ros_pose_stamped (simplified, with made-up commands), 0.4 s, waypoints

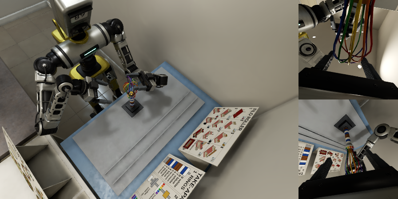R 346 -85 279, 35 62 -70, -87 50 0, 100. L 409 34 330, -34 -84 43, 94 -33 11, 80. Base. Camera 734 -232 984, -26 35 -90, 72 69 6
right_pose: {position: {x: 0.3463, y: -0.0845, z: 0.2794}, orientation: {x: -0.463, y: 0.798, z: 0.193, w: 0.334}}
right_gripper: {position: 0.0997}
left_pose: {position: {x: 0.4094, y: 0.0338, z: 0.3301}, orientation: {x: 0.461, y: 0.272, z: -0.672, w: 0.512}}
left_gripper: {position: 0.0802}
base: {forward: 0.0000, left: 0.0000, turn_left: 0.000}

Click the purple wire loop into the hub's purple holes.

right_pose: {position: {x: 0.3464, y: -0.0845, z: 0.2793}, orientation: {x: -0.463, y: 0.798, z: 0.193, w: 0.334}}
left_pose: {position: {x: 0.4096, y: 0.0337, z: 0.3212}, orientation: {x: 0.462, y: 0.271, z: -0.672, w: 0.512}}
left_gripper: {position: 0.0703}
base: {forward: 0.0001, left: 0.0000, turn_left: 0.000}
